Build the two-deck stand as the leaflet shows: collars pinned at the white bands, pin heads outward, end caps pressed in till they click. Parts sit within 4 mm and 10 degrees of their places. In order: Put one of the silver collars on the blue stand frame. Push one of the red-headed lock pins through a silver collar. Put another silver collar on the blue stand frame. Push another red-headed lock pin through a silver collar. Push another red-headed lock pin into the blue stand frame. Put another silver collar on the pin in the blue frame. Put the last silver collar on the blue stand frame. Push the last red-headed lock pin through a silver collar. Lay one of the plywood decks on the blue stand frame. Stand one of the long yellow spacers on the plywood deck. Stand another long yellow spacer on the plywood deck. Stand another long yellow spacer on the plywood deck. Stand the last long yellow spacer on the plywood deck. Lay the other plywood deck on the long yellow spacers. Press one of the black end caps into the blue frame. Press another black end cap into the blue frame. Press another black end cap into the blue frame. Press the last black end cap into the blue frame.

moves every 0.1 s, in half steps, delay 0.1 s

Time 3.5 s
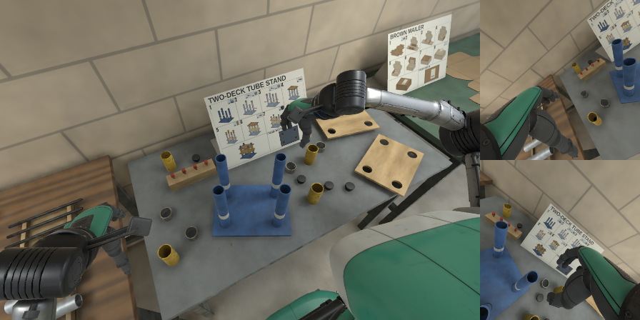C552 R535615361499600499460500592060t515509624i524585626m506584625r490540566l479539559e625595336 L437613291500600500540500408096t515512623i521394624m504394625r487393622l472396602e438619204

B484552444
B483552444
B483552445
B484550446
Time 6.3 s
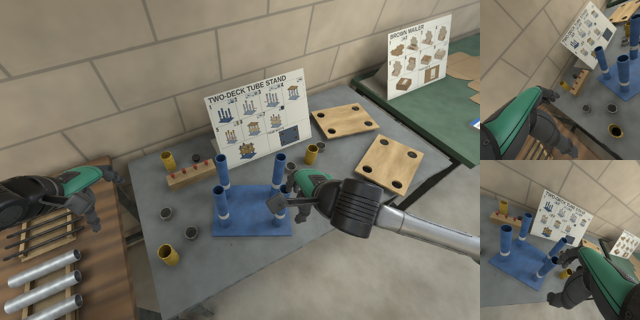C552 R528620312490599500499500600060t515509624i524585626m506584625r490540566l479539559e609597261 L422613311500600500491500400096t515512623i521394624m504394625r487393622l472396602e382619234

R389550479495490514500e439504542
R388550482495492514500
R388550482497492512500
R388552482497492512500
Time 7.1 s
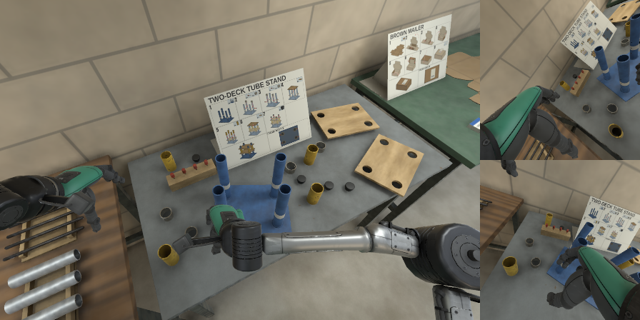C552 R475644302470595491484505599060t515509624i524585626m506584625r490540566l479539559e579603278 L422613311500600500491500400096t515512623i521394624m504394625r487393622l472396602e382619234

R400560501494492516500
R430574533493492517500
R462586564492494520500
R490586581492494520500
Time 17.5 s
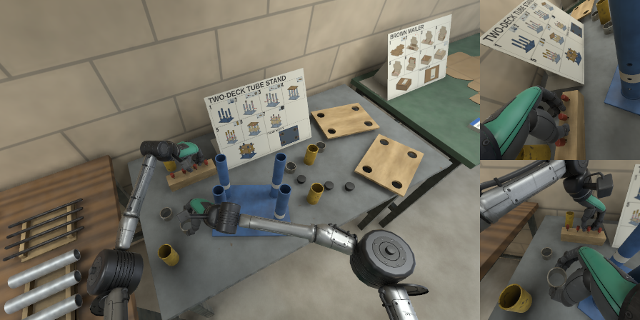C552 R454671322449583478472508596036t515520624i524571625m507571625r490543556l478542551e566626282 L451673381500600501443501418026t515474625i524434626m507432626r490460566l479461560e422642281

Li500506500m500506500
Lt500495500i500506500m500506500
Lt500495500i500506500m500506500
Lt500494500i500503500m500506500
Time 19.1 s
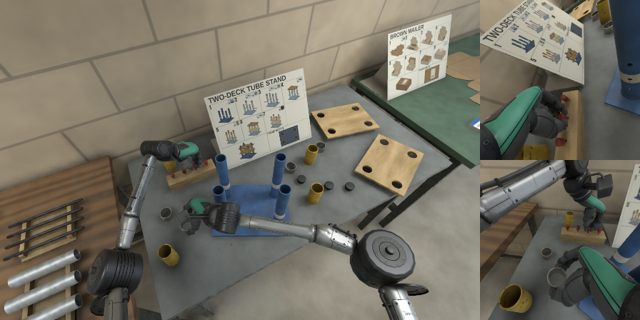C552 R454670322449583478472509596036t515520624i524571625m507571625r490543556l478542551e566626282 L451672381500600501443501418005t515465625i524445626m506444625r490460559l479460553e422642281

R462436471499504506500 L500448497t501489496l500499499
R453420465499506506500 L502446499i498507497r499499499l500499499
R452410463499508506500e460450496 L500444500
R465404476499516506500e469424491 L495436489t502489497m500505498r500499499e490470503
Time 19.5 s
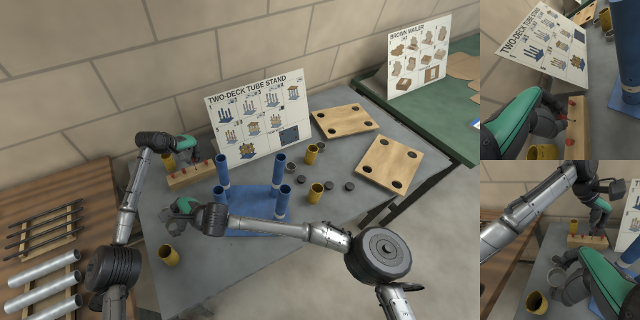C552 R445656316445581479475509596036t515520624i524571625m507571625r490543556l478542551e561620282 L451662381500600502443501418005t515464624i524445626m506444625r490459557l478459552e423638282

R492398496501530504500e482412486 L485424469500496500500r500499499
R517398517501542502500e492406479 L478412452500494500500
R539404534503548500500e498412477 L475406441499494498500t502488496i498508497
R544410540503550498500 L472404437499494498500
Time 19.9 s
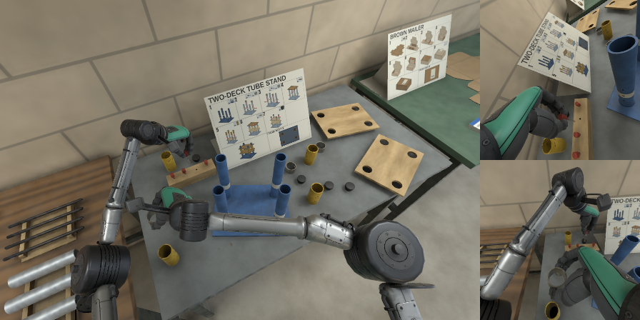C552 R442634316439579491496508600036t515520624i524571625m507571625r490543556l478542551e556602279 L448646375500600502445501417005t515465624i524445626m506444625r490458556l478458551e417633281

R538416539500548493500 L468402435499494498500
R525430529496540491500e464444467 L463416425497492500500
R514446519494528492500e462452468 L457434413497490500500
R505466511495518494500 L452458402499490498500
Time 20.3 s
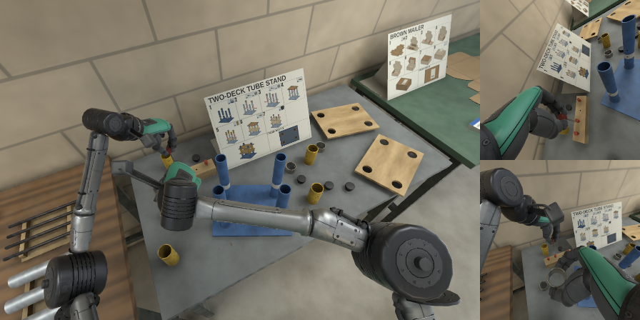C552 R451617324443581511530508595036t515520624i524571625m507571625r490543556l478542551e552588273 L441626360500600502449501414005t515464624i524445626m506444625r490458556l478458551e408628275

R502484503 L450484396500490500500
Rt502515497m499493498 L447506393498490501500
L447520393497490500500
L453524403499490498500
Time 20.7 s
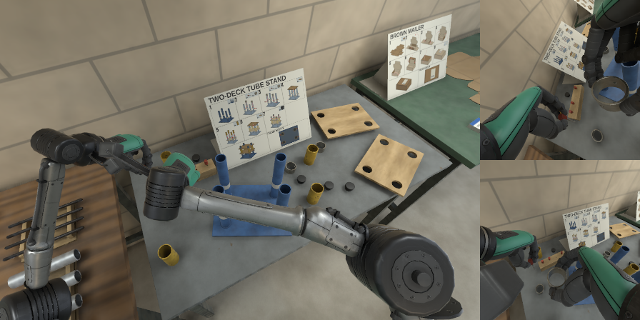C552 R452612326446583514538509592036t515520624i524571625m506571625r490543556l478542551e548585270 L429622338500600502456502410005t515464624i524445626m506444625r490458556l478458551e393630258

L464524422499492498500
L472522437498494501500e468398360
L476520446498496501500
L476516453499496498500
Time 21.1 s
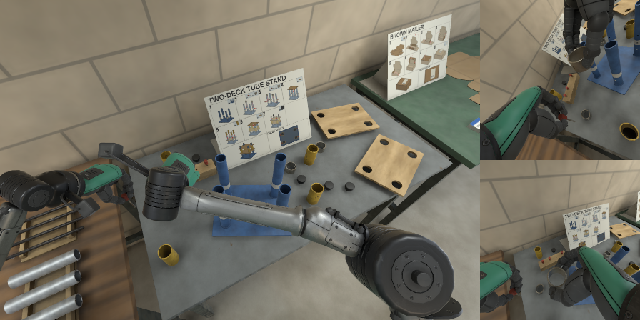C552 R451612326446583514537509592036t516520624i524571625m506571625r490543556l478542551e548585270 L421628321499600502462501408005t515464624i524445626m506444625r490458556l478458551e381616229

L483512470499496498500
L492504489
hold
L500500500
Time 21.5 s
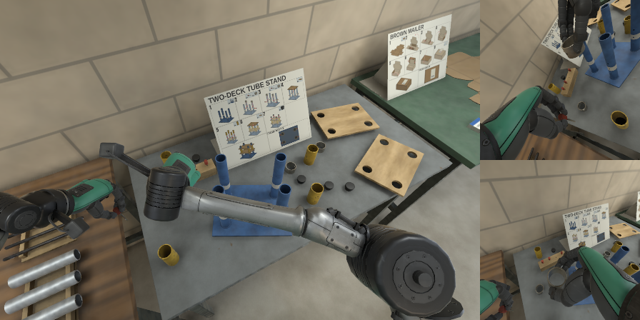C552 R452612326446583514537509592036t516520624i524571625m506571625r490543556l478542551e548585270 L417631314500600501465501406005t515464624i524445626m506444625r490458556l478458551e382606215

hold
Rt500514497
hold
hold
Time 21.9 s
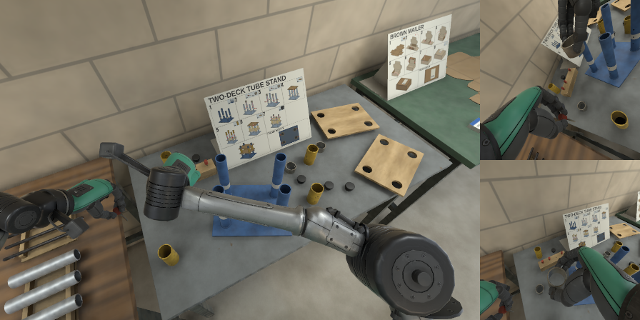C552 R452612326446583514537509592036t516520624i524571625m506571625r490543556l478542551e548585270 L417631314500600501465501406005t515464624i524445626m506444625r490458556l478458551e382606215

R502498499
hold
hold
hold
R500498500 B502496500
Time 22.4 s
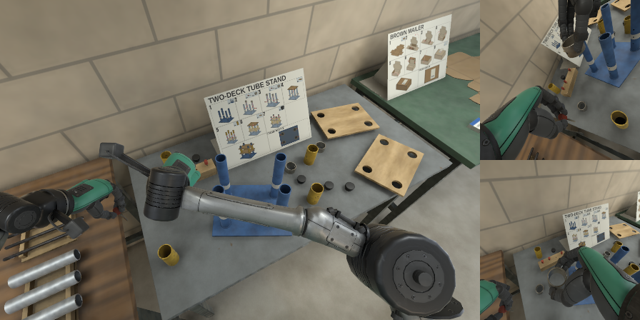C552 R452612326446583514537509592036t515520624i524571625m506571625r490543556l478542551e548585270 L417631314500600501465501406005t515464624i524445626m506444625r490458556l478458551e382606215

B508485500
B515471501
B521460501
B524454501
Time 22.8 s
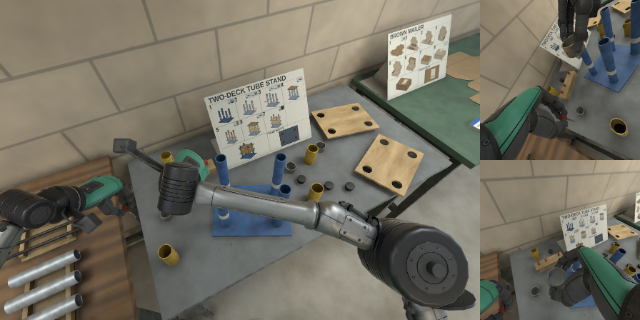C552 R459612329446583514537509592036t515520624i524571625m506571625r490543556l478542551e555585273 L425631317500600501465501406005t515464624i524445626m506444625r490458556l478458551e389606218

B524455501
B520461501
B515471501
B508485501
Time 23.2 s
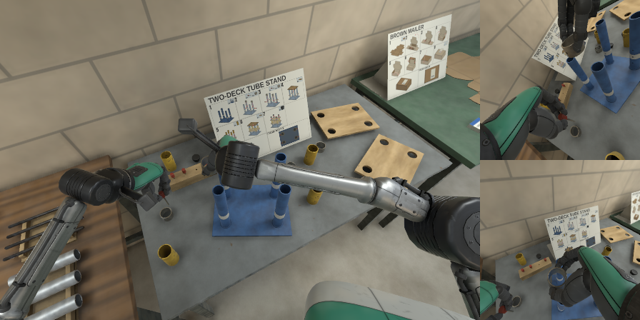C552 R480612338445583513537510592036t515520624i524571625m506571625r490543556l478542551e574585282 L446631326499600501465500406005t515464624i524445626m506444625r490458556l478458551e408606226

Rt499514497
hold
hold
Lt503488496
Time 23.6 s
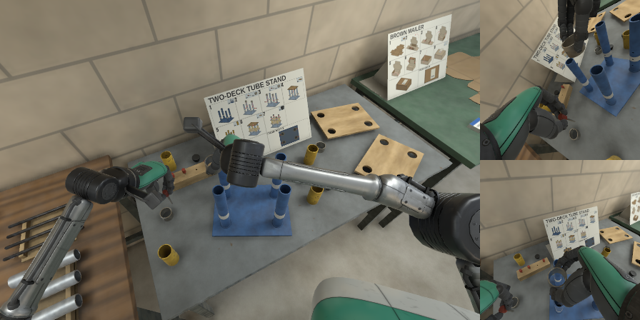C552 R480612338446583513537509593036t514520624i524571625m506571625r490543556l478542551e578585284 L446631326500600501465501406005t515464624i524445626m506444625r490458556l478458551e412606227

hold
hold
hold
hold
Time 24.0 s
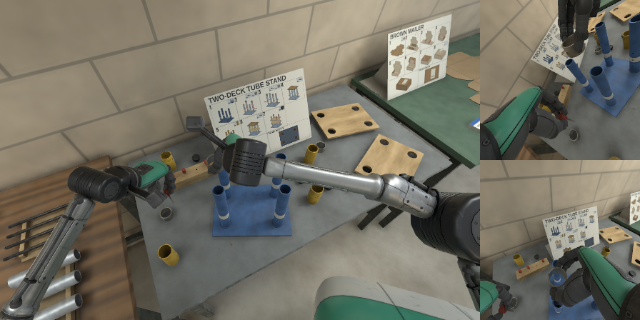C552 R482612338446583513537509592036t514520624i524571625m506571625r490543556l478542551e578585284 L447631327500600501465501406005t515464624i524445626m506444625r490458556l478458551e412606227

Rt502514497m501493498
hold
R500500500 L500500500
R500502500e502494499 L500502500e499490498
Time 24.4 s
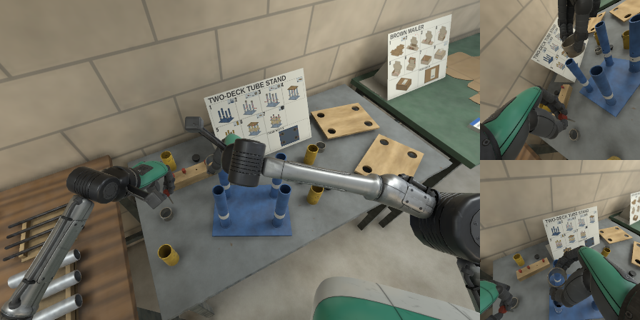C552 R481612338446583513537509592036t515520624i524571625m507571625r490543556l478542551e578585284 L447631327500600501465501406005t515464624i524445626m506444625r490458556l478458551e412606227

Re503486498 Le499480496
Re504478495 Le498472494
Re502476496 L500504497e498468494
Re503472493 Le497464492
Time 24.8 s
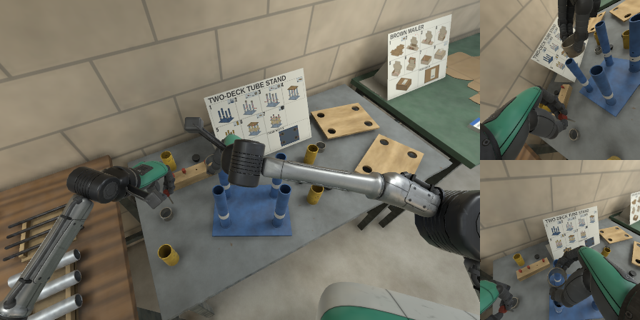C552 R481612338446583514537509593036t515520624i524571625m507571625r490543556l478542551e578582283 L447631327500600501465501406005t515464624i524445626m506444625r490458556l478458551e412602226

Re501472494 Le498464494
Re501472494 Le496464495
R501498502e500474493 L500500500e498468497
Re500476493 Le498472497
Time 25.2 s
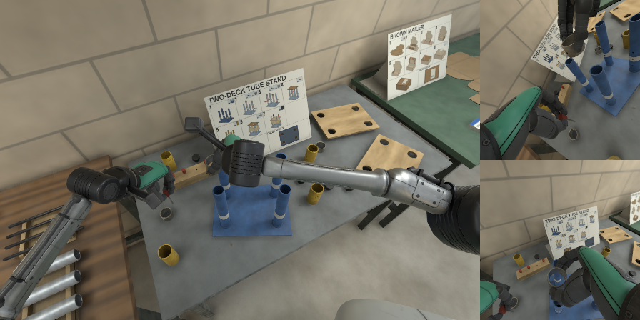C552 R481612338446583513537509593036t515520624i524571625m507571625r490543556l478542551e579576281 L447631327500600501465501406005t515464624i524445626m506444625r490458556l478458551e411595225

R502500499e499482496 L500498500e499478498
Re500486497 L500496500e499482498
R502498499
hold
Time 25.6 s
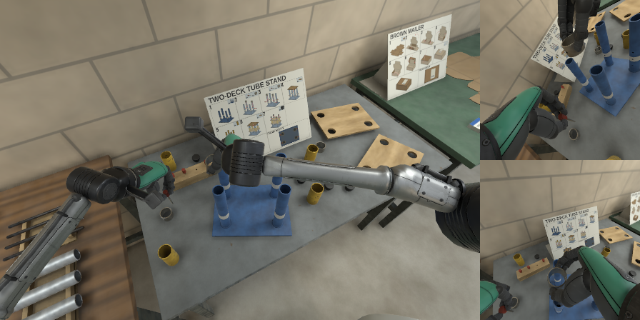C552 R481612338446583513537509592036t515520624i524571625m507571625r490543556l478542551e578572280 L447631327500600501465501406005t515464624i524445626m506444625r490458556l478458551e411590224

hold
Rt502514498i499492498m499493498
hold
hold
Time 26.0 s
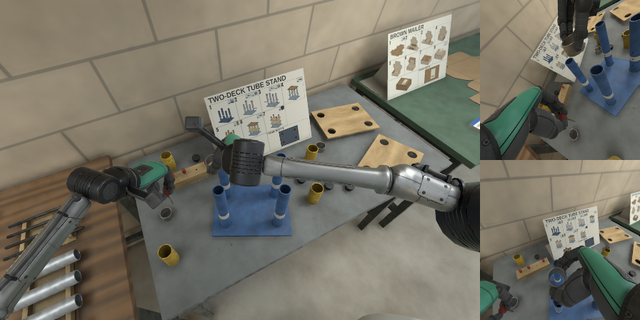C552 R481612338446583513537509592036t515519624i524570625m506571625r490543556l478542551e578572280 L447631327500600501465501406005t515464624i524445626m506444625r490458556l478458551e411589224

R501504512 L500498507493492490500
R501512532e497530510 L499500523482482476500
R500524554e491548514 L497502534475474461500
R501534573e481560514 L498504541470470455500
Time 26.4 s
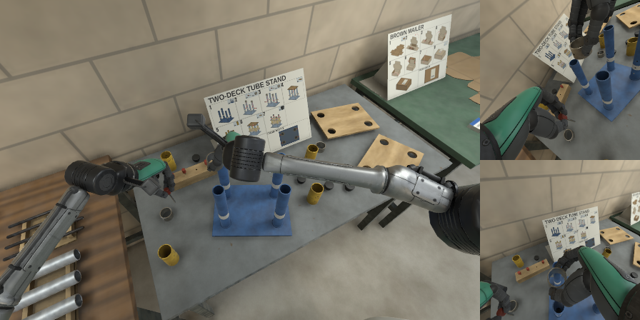C552 R482614343446583513537509592036t515519624i524570625m506571625r490543556l478542551e578574281 L447631329512599493473496404005t515464624i524445626m506444625r490458556l478458551e410593228

R501534573e476550508 L496502542468468452500
R502532558e477536502 L496504540468466452500
R501528536503500500500 L498504536467466455500
R499526516 L498504536467466455500
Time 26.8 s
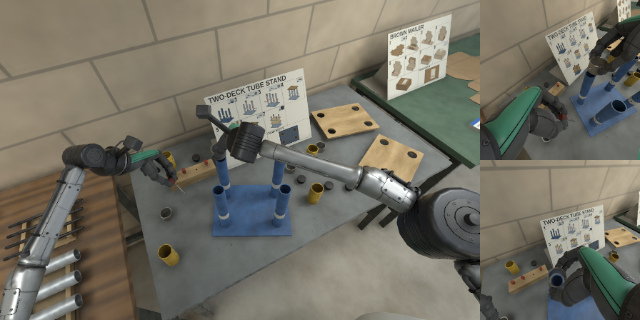C552 R482621356446583513537510592036t515519624i524570625m506571625r490543556l478542551e573585283 L448631337545586478491480403005t515464624i524445626m506444625r490458556l478458551e412604242

R501518504 L497510537469466453500
L498516536469466453500
R502500499 L499534533470468455500
L499560530472470458500
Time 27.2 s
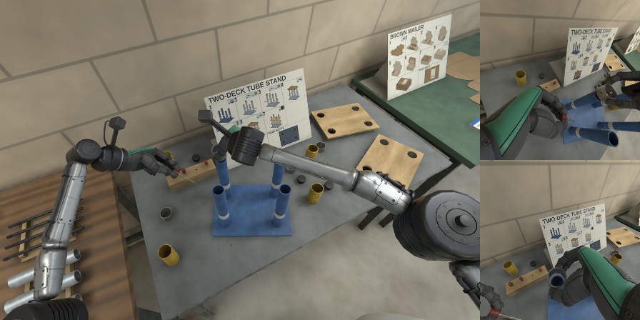C552 R482626358446583514537509593036t515519624i524570625m506571625r490543556l478542551e572587284 L449633346581554475504453412005t515464624i524445626m506444625r490458556l478458551e417612252

L501588529472470458500
L502610530471470457500
L503616528472472458500
L502606523474472464500
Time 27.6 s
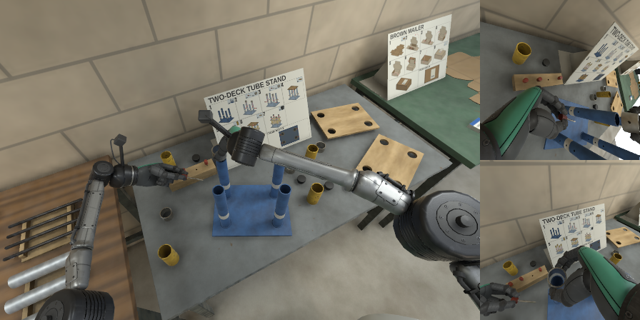C552 R483626358446583514537508593036t515519624i524570625m506571625r490543556l478542551e572587284 L450652353597520486503433426005t515464624i524445626m506444625r490458556l478458551e421622257

L504582516481478474500
L511554509488488484500
L515532504494494492500
L518520502
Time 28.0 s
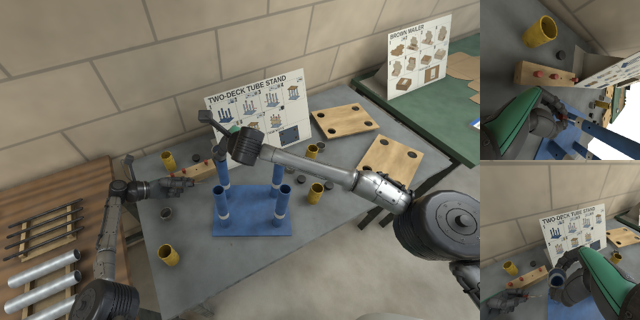C552 R483626358446583514537508593036t515519624i524570625m506571625r490543556l478542551e572587284 L452667357600501498499424436005t515464624i524445626m506444625r490458556l478458551e429631262

L516512501
hold
Rt500515497
hold
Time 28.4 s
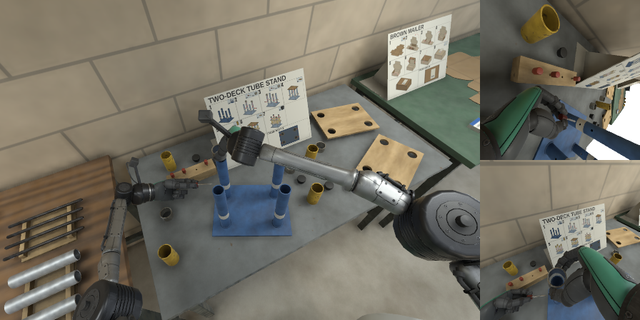C552 R483626358446583514537509593036t515519624i524570625m506571625r490543556l478542551e572587284 L454670357600501499499423436005t515464624i524445626m506444625r490458556l478458551e429633262

hold
R500502500499500498500
R500506500499500496500
R500508500499502496500
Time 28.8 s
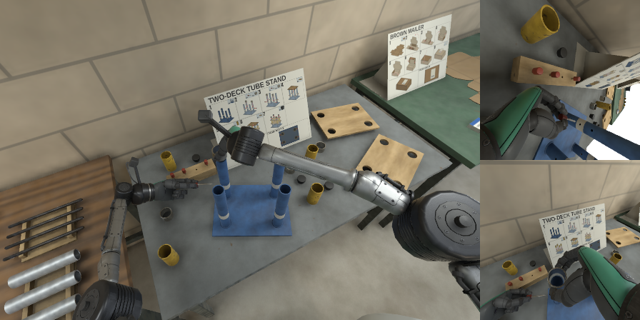C552 R483626358447583514537509593036t515519624i524570625m506571625r490543556l478542551e572587284 L454670357600501499500423436005t515464624i524445626m506444625r490458556l478458551e429633262

R501506502499502496500
R500508500
R502510499499500498500 Lt501489497i498509497
R502510499e498516504
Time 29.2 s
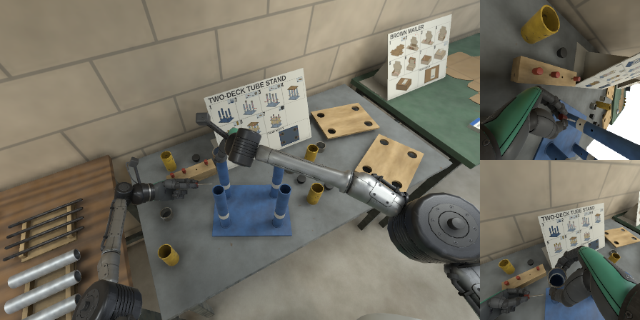C552 R483628358449585513538508592036t515519624i524570625m506571625r490543556l478542551e570588283 L454670357600501499500423436005t515464624i524445626m506444625r490458556l478458551e429633262

R500510500e498520504
R500508500
R500502500
Lt503488496i498508497
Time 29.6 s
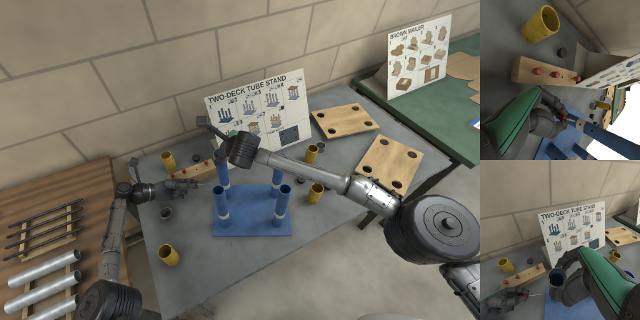C552 R483630358450585513538508592036t515519624i524570625m506571625r490543556l478542551e570591284 L454670357600501499500423436005t515465625i524445626m506444625r490458556l478458551e429633262

hold
hold
R502508499
R502522499
